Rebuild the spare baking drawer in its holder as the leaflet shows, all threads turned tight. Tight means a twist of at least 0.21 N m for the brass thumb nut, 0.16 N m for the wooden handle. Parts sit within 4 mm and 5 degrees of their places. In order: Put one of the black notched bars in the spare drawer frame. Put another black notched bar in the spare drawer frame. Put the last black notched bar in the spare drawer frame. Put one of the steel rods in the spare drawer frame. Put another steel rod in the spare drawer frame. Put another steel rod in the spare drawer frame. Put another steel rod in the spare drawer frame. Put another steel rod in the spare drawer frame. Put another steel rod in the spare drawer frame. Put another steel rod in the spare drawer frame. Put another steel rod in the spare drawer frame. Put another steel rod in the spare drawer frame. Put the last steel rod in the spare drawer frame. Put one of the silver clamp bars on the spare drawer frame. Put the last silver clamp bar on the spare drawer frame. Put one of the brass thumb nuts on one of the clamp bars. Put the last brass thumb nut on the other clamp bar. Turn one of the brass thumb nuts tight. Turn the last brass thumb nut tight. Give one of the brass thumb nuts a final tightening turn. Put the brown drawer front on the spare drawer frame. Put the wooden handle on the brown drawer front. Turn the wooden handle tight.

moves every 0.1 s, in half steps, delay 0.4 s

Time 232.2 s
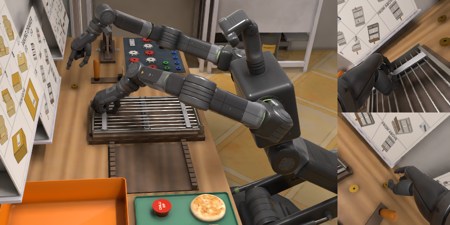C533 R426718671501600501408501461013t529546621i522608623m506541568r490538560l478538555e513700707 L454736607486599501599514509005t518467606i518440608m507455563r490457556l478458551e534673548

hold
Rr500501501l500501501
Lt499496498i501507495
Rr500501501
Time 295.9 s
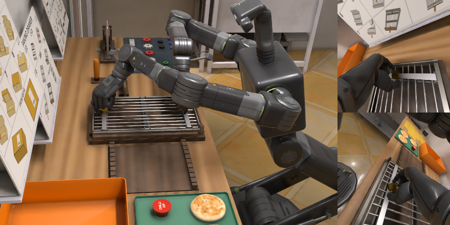C533 R529730617501600500512500401020t515522624i515572626m506543574r490540565l479540559e523687717 L454729607499600500576501565020t515478624i515428625m507457574r490460565l479461559e529680562

Rt500501500i500498499 Lt500497501i500500499
Rt500505498i501493498l500500499 Lt500498500i501504499
Rt501510497i502488496m500500497r500500498l500500497 Lt500493498i501509497m500500498r500500498l500499499
R502498499500506500500t501514496i503484495r500500497 L503498498500506500500t501491497i502512497m500500497r500500497l501500497
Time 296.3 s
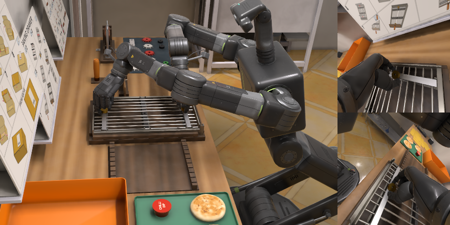C533 R529730616500600500519500402013t515526625i515566626m506543574r490540566l479539560e521691716 L455729607500600499572501570013t515473624i515433626m507457574r490460566l479461559e528680567

R503498500501536502500m500500497e511468511 L502498499500536500500t501494498i501509498m500500497l501499497
R503498500501568502500i502485496m500500497r500500497l501501498 L503498500502568499500t501493499m500500497r500500497
R503498500500584500500m500500497r500500497l501501498 L504496499502584499500m500500497r500500497l500500498
R502498499500588500500m500500497l501501498 L503498498500588500500t499493498m500500497l500500498e513510419
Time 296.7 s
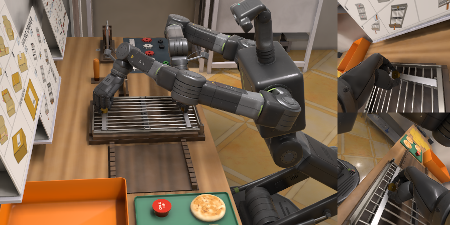C533 R529730616500600500518500402011t515527624i515564625m506543573r490540565l479539558e521691716 L454729607500600499572501569012t515472624i515435625m507457573r490459565l479461559e528680567

R502498499500590500500t504513497m500500497r500500497l500500498e505432464 L502498499501590502500t499491497i502511497m500500497r499500497l500500498
R503498500500592500500 L504498499501592502500t499490497i502513497m500500497l500499498
R503498500500594500500m500500497r500500497l500500498 L503498498502594499500t499488497i502514496m500500497r500499497l500499498
R503498500501596502500e493438407 L502498499502594499500i502515496m500500497l500499498
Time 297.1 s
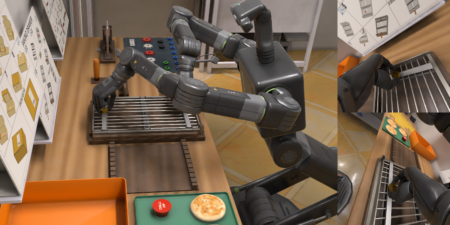C533 R529730616500600500471500404011t514528624i516564626m507543569r491540561l479540555e524683718 L454729607500600499596500528011t517472624i515435625m507457569r491460561l479461555e529680555

R503498500501596502500 L502498499502594499500r500499498
R504498499502594499500m500501498r499501499l500501498 L503498498501594502500m500499498l500499499
R503498498502592499500e504464398 L502498499500594500500
R503498498502592499500 L502498499500592500500r500499499l500499499
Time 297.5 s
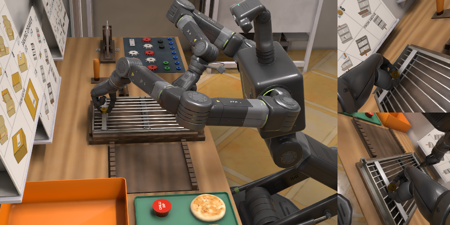C533 R529730617500600499418500442011t515528624i515564626m507543566r491540558l479540553e524670708 L454730607500600499593499463010t516471624i515435625m507456565r490459558l479460553e532685542

R504498499501578502500t502508498i501492498 L503498500502578499500t499493498i501508498
R504498499500546500500t501501500i500499500m500499501l500499501 L503498500502546499500t500499500i500501500r500500501l500501500
R504498499502502499500t501499500i500501500r501499500 L503498500500502500500t500501500i500499500m500501501r500501501l500501501
R502498499500458497500t501498500i500501500 L503498500500456500500t499501500i500498500e510494454
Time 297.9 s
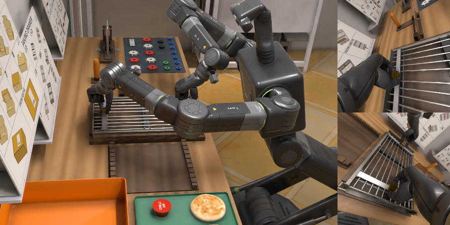C533 R529730617500600500400500506011t515527624i515563626m507544563r490540557l478541551e524660687 L454730607500600499550499413011t517471624i515436625m507456563r490459557l478459551e530694544

R503498500499426498500t500498500i500502500 L503498498500426500500t499502500i500498500
R503498500500414500500t500497500i500502500e492524590 L504498499500414500500t500502500i500498500
R504498502500410500500t500495500i500506499m500500502r499500503l501500502 L504498502500412500500t499504500i500496499m500500503r500500502l501500502
R503498500500410500500t500496500m500500506l501499504 L504498502502410499500i500496499m500500506r500502503
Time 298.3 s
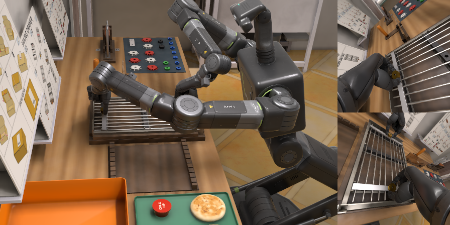C533 R529730616500600500404500526013t515526624i515566626m507544564r490540557l478540552e525658678 L454730607499600500531500405013t517473624i515434626m507456564r490459557l478459552e527696552

R501498502499410498500t500499500i500503499r499501505l500499503e502552600 L502496503502410499500i500497500m499500506r500501506l501501505e506454508
R501500502499410498500m500500506r500500505l500499505 L502498503500408500500i500499500m499500506
R501498502497408500500m499500505r500500503 L501496502500406500500t499501500i500501500m499500505l500500503
R501498502497408500500r500500502 L501498502501408502500m500500502r500500502l500500502e491468560
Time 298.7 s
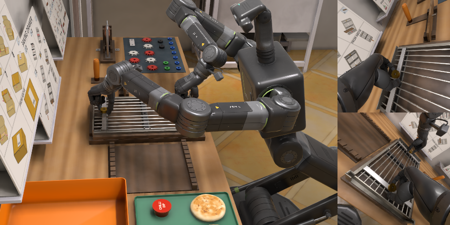C533 R529730616500600501406501465019t515522624i515570625m507543565r490539559l479540553e524663694 L455730607500600499580500440017t516476624i515430625m507457566r490459558l478459553e531691541

R500498500499412498500r500500502l500500502 L500496500500412500500m500500502r500500502l500500502
R502498499499412498500 L502496499500410500500
R502498499499414498500e482572504 L503498500500412500500
R502498499497420500500t500503500i500499500r500501501 L503498500500420500500t500497500i500503500m500499501r500500501l500501501
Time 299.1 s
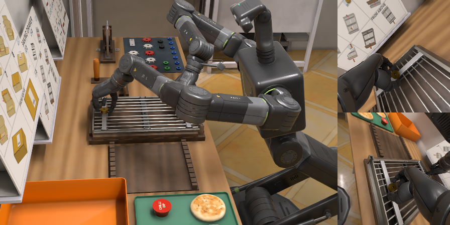C533 R529730617500600501447500415020t515522624i515571625m506543573r490540564l479539558e524674712 L455730607500600500600500501020t515477624i515428625m506457573r490460564l479460557e531682545

R502498499498452501500t500504500i500497500 L503498500499452498500t500495500i500504500
Rt500504500 L504498499499486498500i500504500
R505498496500504500500t500504500i500497500 L506498498500502500500t500496500i500505500
R503498498502516499500t500504500i500497500 L505498496502514499500t500496500i500505500
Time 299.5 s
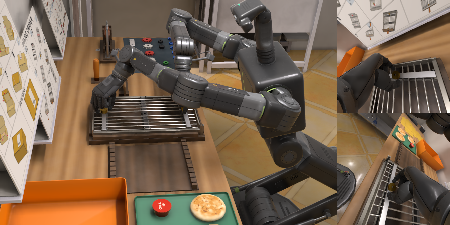C533 R529730617500600500506500400020t515522624i515572625m506543574r490540565l478539560e523686718 L454729607499600500580501560020t515478624i515428625m506457574r490460565l479460559e529679560

R502498499502544499500t500501500i500497500e513464510 L502500499502544499500t500501500i500505500
R502498499501570502500t500498500i499497500 L502500499500572500500t500497499i501504499m500500499
R503498498500584503500t500501500i499500500 L505498496500584500500t500491497i501509497m500500497r500500498l501499498
R503498498498588501500t501507499i501495499m500500499r500500499l501500499e511438481 L505498496500588500500t501484496i502512496r500500497
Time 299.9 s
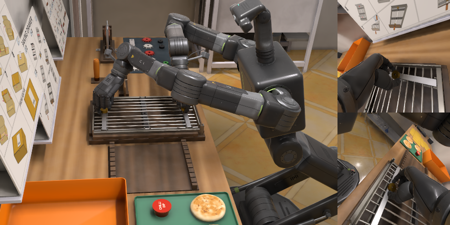C533 R529730617500600500517500401015t515526624i515569625m506543574r490540566l478539560e522690717 L455729607499600500573501568014t515473624i515432626m506456574r490460566l478461560e528680567

R502498499500588500500t501513497i501490498m500500497r500500497l501500497 L503496500500588500500t500487496m500500497l501499497
R502498499500592500500t502515496i502487497e498434438 L503496500502592499500i502513497m500500497r500500497e510528441
R502498496500594500500m501500497r500500497 L503496500503594500500t500488497m500500497r500500497l500500498
R502496496500594500500t502514496m501500497r500500497l501500497 L503496500503594500500t500493499i501509498m500500497r500500497l500500498
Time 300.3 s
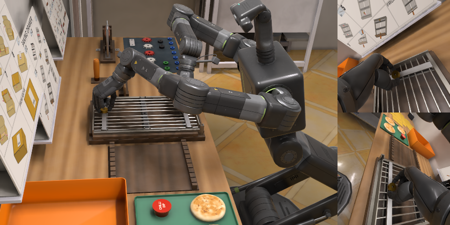C533 R529730617500600500468500405014t515527624i515568625m506543574r490540566l478539560e524681718 L455730607500600499597500525011t516471624i515435625m506456573r490460565l479461559e530680554

R503496498500594500500t503515496m500500497e499446397 L502498499501594502500t500491498i501511497m500500497r500500497l500500498
R502498499501594502500m500500497r500500497 L502498499501592502500t500493498i501509497m500500497r500500497l500500498
R502498499501594502500m500500497r500500497l500500498 L503496500500594500500t500490497i502510497m500500497l500499498
R502498499502592499500e508476405 L502498499500594500500t500489497i502511497m500500497r500499498l500499498
